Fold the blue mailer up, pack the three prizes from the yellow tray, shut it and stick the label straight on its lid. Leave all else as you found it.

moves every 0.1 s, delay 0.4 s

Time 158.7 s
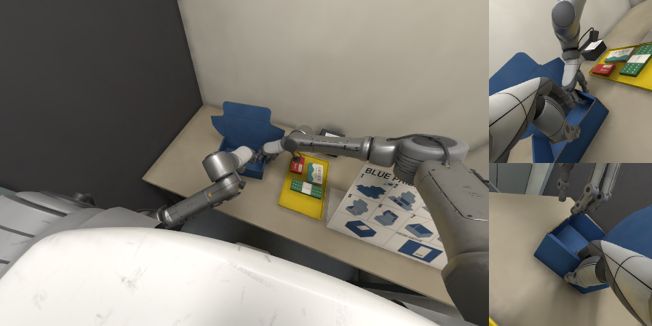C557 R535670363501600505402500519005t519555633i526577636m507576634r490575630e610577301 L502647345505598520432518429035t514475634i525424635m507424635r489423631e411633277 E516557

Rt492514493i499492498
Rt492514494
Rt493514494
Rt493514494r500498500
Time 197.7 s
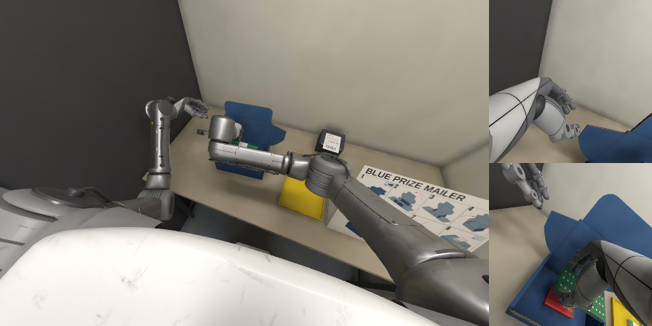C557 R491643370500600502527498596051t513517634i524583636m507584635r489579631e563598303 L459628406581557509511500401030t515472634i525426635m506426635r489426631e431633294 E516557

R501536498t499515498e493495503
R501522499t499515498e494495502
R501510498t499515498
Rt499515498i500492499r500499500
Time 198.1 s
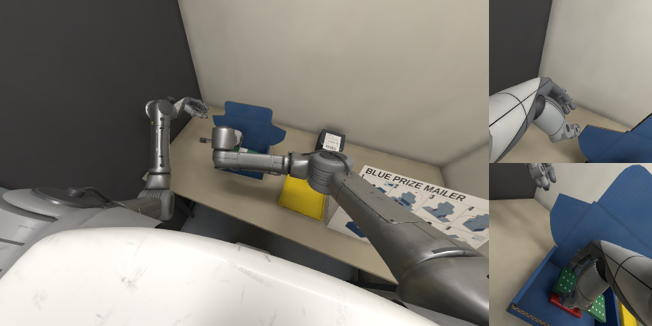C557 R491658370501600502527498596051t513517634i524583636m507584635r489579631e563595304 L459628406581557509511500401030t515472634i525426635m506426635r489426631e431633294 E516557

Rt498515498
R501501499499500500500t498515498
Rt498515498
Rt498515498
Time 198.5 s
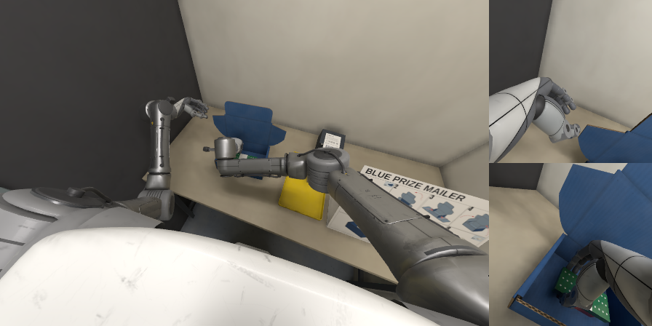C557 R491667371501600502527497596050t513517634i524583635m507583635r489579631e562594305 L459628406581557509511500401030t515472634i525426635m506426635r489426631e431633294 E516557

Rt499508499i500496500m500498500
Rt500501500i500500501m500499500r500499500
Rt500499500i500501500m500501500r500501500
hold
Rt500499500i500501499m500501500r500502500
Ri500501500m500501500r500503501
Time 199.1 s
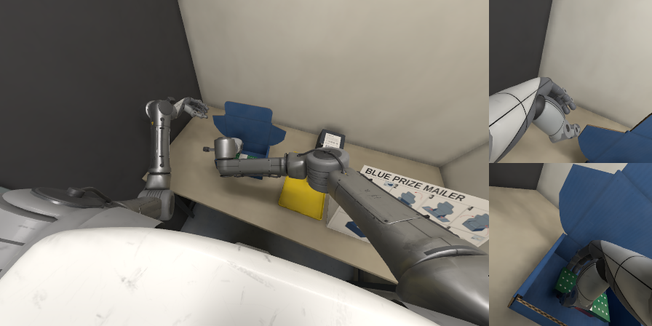C557 R491666371501600502527498596051t513517634i525583636m507583635r489579631e562594305 L459628406581557509511500401030t515472634i525426635m506426635r489426631e431633294 E516557

Rt499496500i500505500m500505500r500508501
Ri500505500m500506500r500512501
Rt500498500m500504500r500514501
Rr500506500
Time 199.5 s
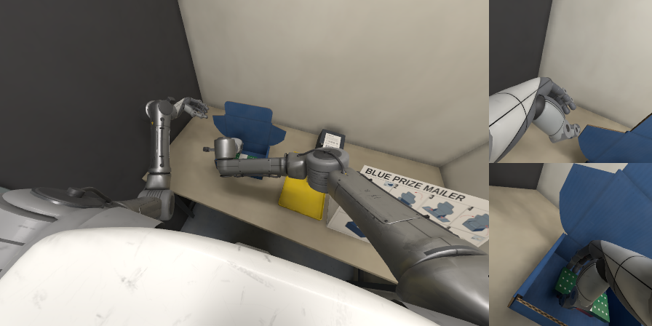C557 R491667371501600502527498596055t513514634i525585635m507585635r489579630e561594305 L459628406581557509511500401030t515472634i525426635m506426635r489426631e431633294 E516557

Rr500501500
Rr500498500
hold
hold
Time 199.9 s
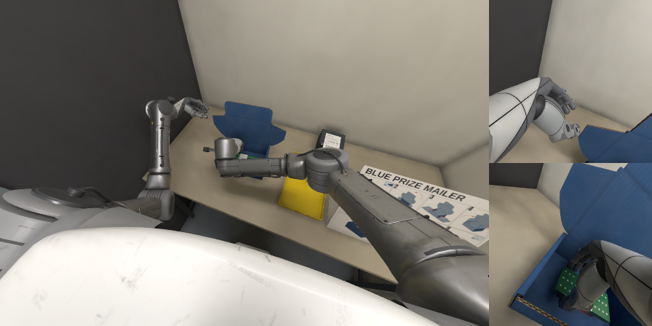C557 R491667370501600502527498596063t512511634i525590635m507590635r489592631e562594305 L459628406581557509511500401030t515472634i525426635m506426635r489426631e431633294 E516557

R501484499t499497500i500504500m500504500r500503500e503483510
R501469499t499493500i500507500m500507500r500507500e507472515
R501460499i500507500m500507500e509472514
R502462496e509480509
R506470491500501500500e511487506
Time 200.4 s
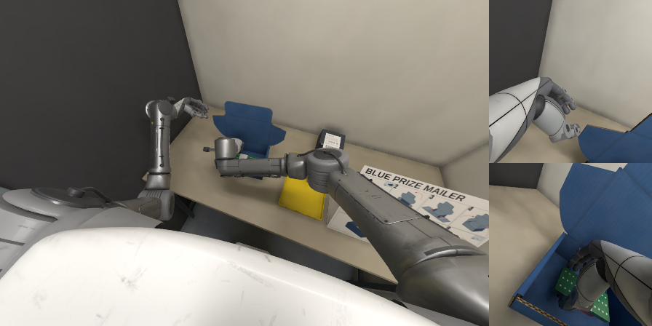C557 R491667370501600501527499596063t512511634i525590635m507590635r489591631e562592306 L459628406581557509511500401030t515472634i525426635m506426635r489426631e431633294 E516557

R511478486500502500500
R519486477499504500500
R527490468499505500500
R535493456500507500500e536507492
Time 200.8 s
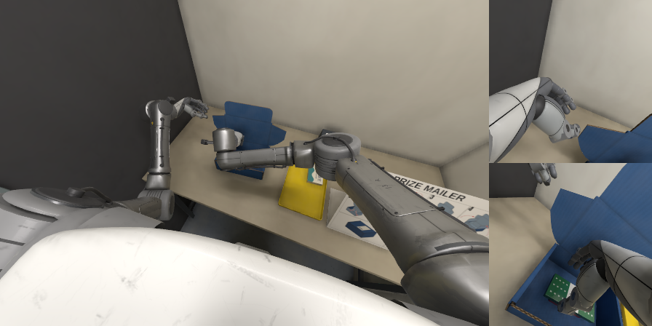C557 R492652370500600502527498596076t511505634i525597635m507597635r489598631e567583311 L459628406581557509511500401030t515472634i525426635m506426635r489426631e431633294 E516557

R542492448500509499500e540508489
R545492443499509499500e542510486
R545492445499509499500e540512483
R543494453498510499500e535510483
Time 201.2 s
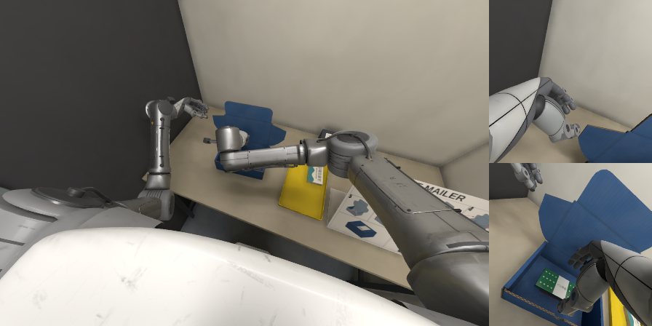C557 R500646360500600502533498594077t511505634i525597635m507598635r489598631e579584309 L459628406581557509511500401030t515472634i525426635m506426635r489426631e431633294 E516557

R541496463498512499500e530494491
R541500475499515500500e526481498
R542504486499518499500e524474502
R545508499499522499500e522480499
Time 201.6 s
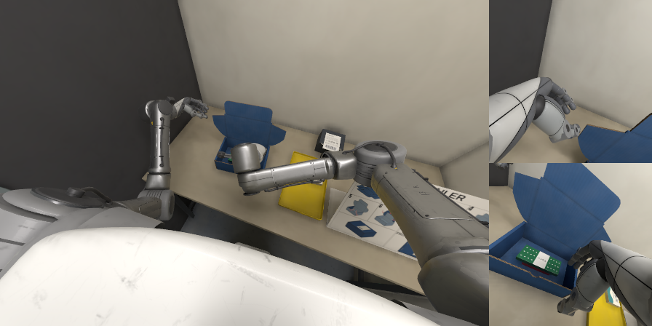C557 R518643338500600503545497590077t511504634i525597635m507598635r489598631e596588302 L459627406581557509511500401030t515472634i525426635m506426635r489426631e431633294 E516557

R548510509499525499500e522493492
R552513516499528500500e522503486
R554515521499530500500
R554516523500531499500
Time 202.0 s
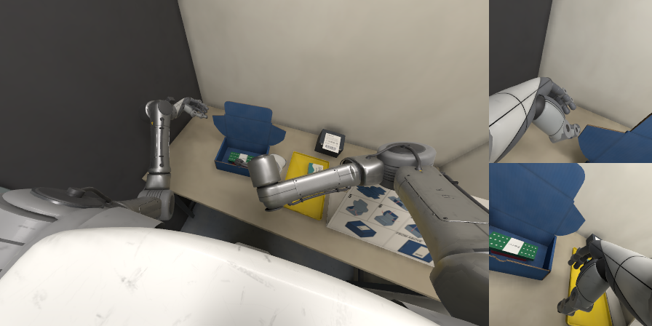C557 R534643330500600502563498578077t511504634i525597635m507598635r489598631e606581301 L459628406581557509511500401030t515472634i525426635m506426635r489426631e431633294 E516557

R553516524500531499500
R553516524500531499500e508506491
R554515524501531500500e506504494
R553514524501530499500e502504496
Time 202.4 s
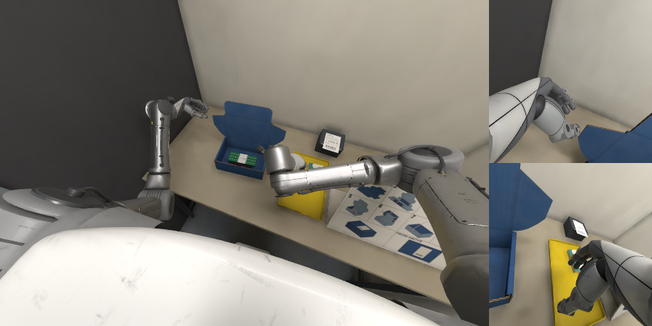C557 R555649337500600500588500547077t511504634i525597635m507598635r489598631e614583295 L459628406581557509511500401030t515472634i525426635m506426635r489426631e431633294 E516557

R550514522501529499500e498505498
R542512518500525499500
R533509514501519500500
R518504508501510500500
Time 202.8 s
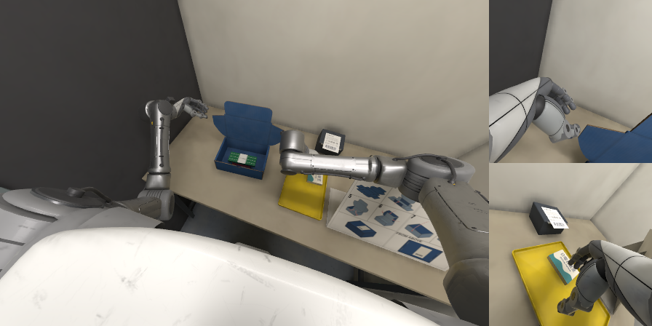C557 R577656347501600500600499504077t511504634i525597635m507598635r489598631e617585292 L459628406581557509511500401030t515472634i525426635m506426635r489426631e431633294 E516557

R507501502
hold
hold
hold
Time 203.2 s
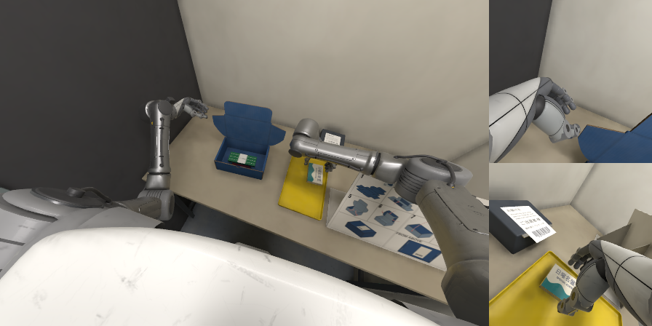C557 R593661354500600499596499472077t511505634i525597635m507598635r489598631e615587292 L459628406581557509511500401030t515472634i525426635m506426635r489426631e431633294 E516557

R500508498
R500517496500501500500
R500520496
R500517497
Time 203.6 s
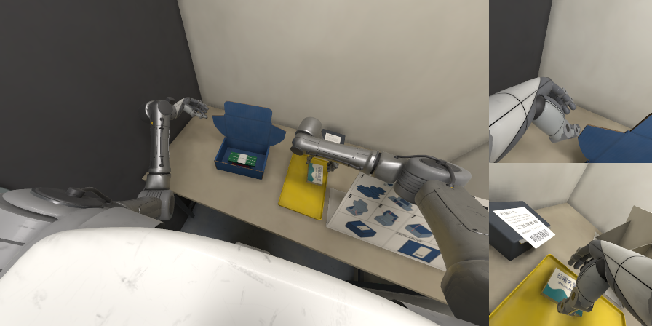C557 R593661355501600499596499471077t511504634i525597635m507598635r489598631e615587292 L459628406581557509511500401030t515472634i525426635m506426635r489426631e431633294 E516557

R500514498
R500513498
R500508499
hold
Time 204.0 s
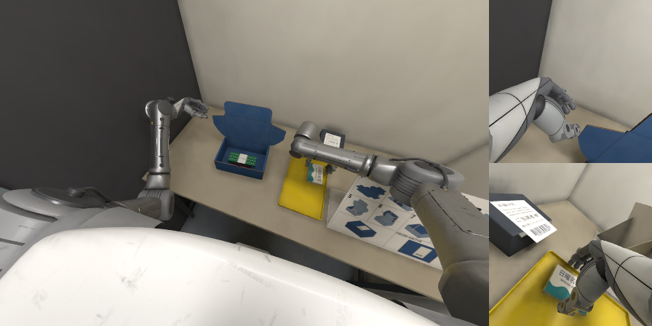C557 R593667354501600499595499470077t511504634i525597635m507598635r489598631e613591291 L459628406581557509511500401030t515472634i525426635m506426635r489426631e431633294 E516557

hold
hold
Rt500502500i500497500m500496500r500496500
Rt501503500i500495500m500495500r500495500
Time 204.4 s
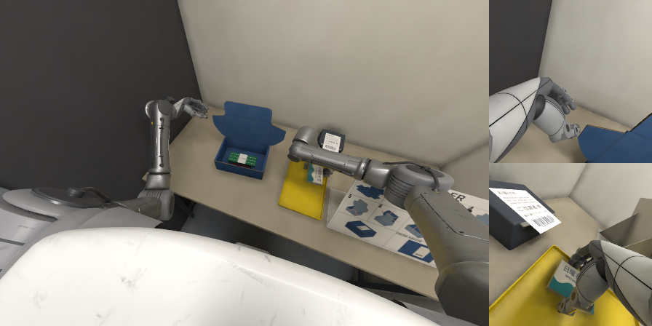C557 R593672354501600499595499470077t511504634i525597635m507598635r489598631e612593291 L459628406581557509511500401030t515472634i525426635m506426635r489426631e431633294 E516557

Ri500495500m500495500r500495500
Rt501503500i500495500m500495500r500495500
Rt501503500i500495500m500495500r500495500
Rt500499500i500495500m500495500r500495500
Rt500502500i500499500m499500500r500496500
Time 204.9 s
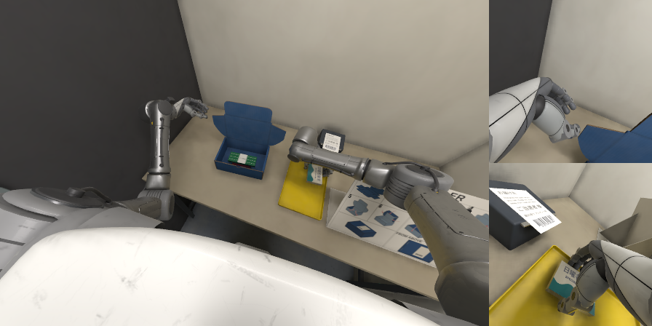C557 R593672354501600499596499470070t511507634i525593635m507593635r489593631e612593291 L459628406581557509511500401030t515472634i525426635m506426635r489426631e431633294 E516557

Rt500509500i500498500m499500500r500499500
Rt501517500i500496500m500499500
Rt501517500i500494500m500497500r500499500
Rt501516499i499492499m500495499
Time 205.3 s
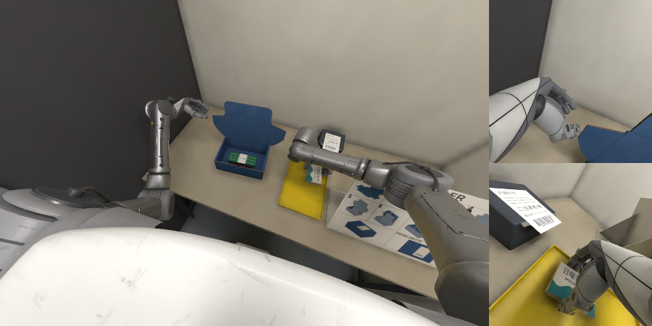C557 R593672354501600499596499470068t511505634i525589635m507590635r489589631e612593291 L459628406581557509511500401030t515472634i525426635m506426635r489426631e431633294 E516557

Rt501515499i499491499m500494499
Rt501514499
Rt501515499
Rt501515499
R500493498t501515499e501494503
R500481498t501515499
R498473498500499500500t501515499
R494473497500496500500t500515499
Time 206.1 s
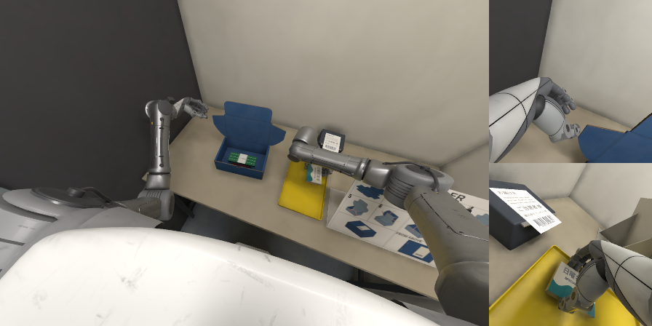C557 R593672354501600499596499470065t512509634i525590635m506590635r489590631e612593291 L459628406581557509511500401030t515472634i525426635m506426635r489426631e431633294 E516557

R486479495500492500500t500515499
R477484492500488500500t500515499
R467487487500483500500t500515499
R456487483500477500500t500515499e497495506
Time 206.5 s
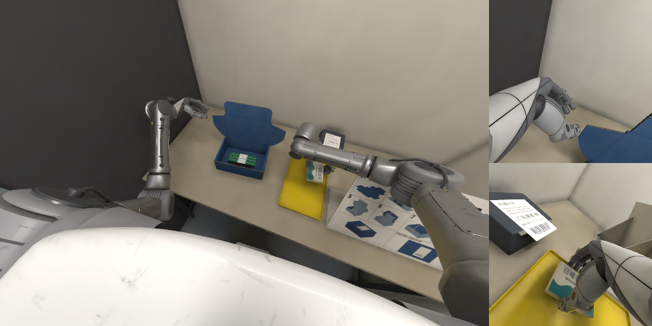C557 R592663353501600499596499473065t512509634i525590635m506590635r489590631e615589291 L459628406581557509511500401030t515472634i525426635m506426635r489426631e431633294 E516557

R449485481500473500500t500515499i500492500e493494509
R445484480499471500500t500515499e490493511
R444485480499471501500t500515499e486493513
R445485480499471501500t500515499e484493514
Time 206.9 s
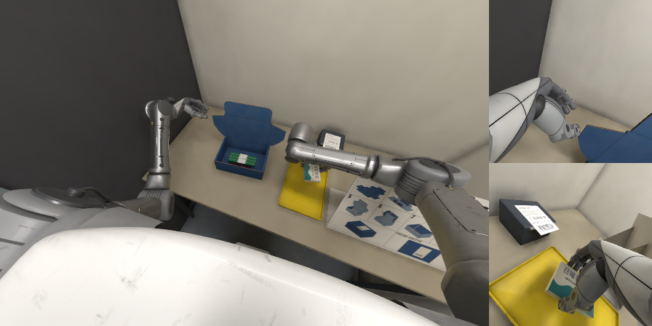C557 R579658349501600500600499496065t512509634i525590635m506590635r489590631e615587292 L459628406581557509511500401030t515472634i525426635m506426635r489426631e431633294 E516557

R446485482500471500500t500515499e482492515
R447486486500472500500t500515499e478493516
R449489493499474501500t500515499e476491517
R452492502499476501500t500515499e475489517
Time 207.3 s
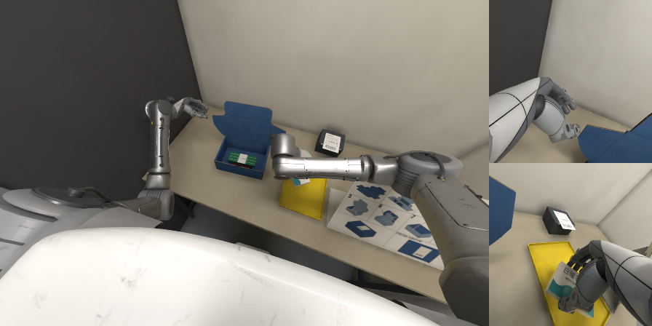C557 R557651342501600500593499536065t512509634i525590635m506590635r489590631e611584297 L459628406581557509511500401030t515472634i525426635m506426635r489426631e431633294 E516557

R455494512500478501500t500515499e473487517
R456497521500480501500t500515499e471489516
R455499532500481501500t500515499e468488516
R453501540500481501500t500515499e464487516
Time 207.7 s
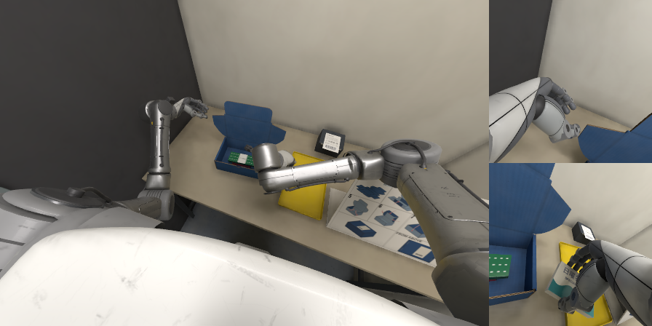C557 R535647339501600501573499568065t512509634i525590635m506590635r489590631e601581304 L459628406581557509511500401030t515472634i525426635m506426635r489426631e431633294 E516557

R453502544500481501500t500515499e462488514
R455502543501482501500t500515499e464492510
R461501538501484501500t500515499e468494507
R470500530501487502500t500515499e474495505
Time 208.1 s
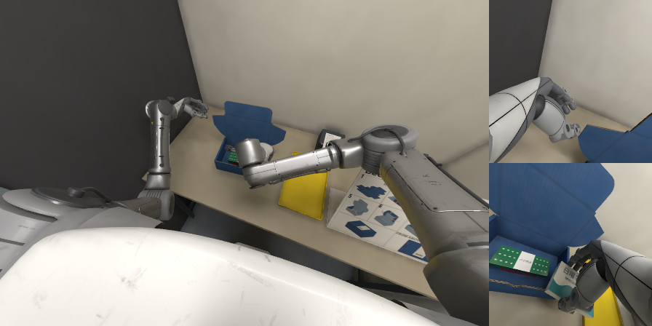C557 R516647351501600500551499586065t512509634i525590635m506591635r489590631e587575311 L459628406581557509511500401030t515472634i525426635m506426635r489426631e431633294 E516557

R482499519501492502500t500515499
R493498509t500515499
Rt500515499
Rt500515499
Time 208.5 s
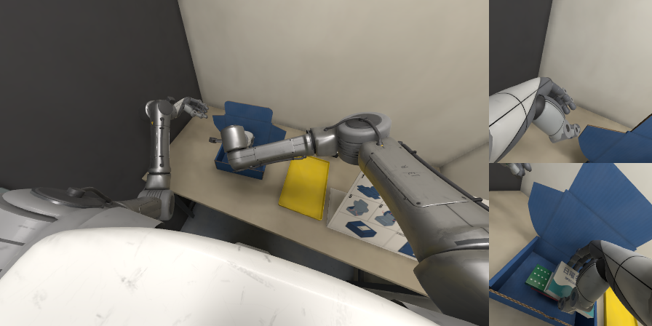C557 R500648366502600500530500595065t512509634i525590635m506591635r489590631e574572314 L459628406581557509511500401030t515472634i525426635m506426635r489426631e431633294 E516557

Rt500515499
R501499499t501515499
Rt501515499
R501504499t501515499
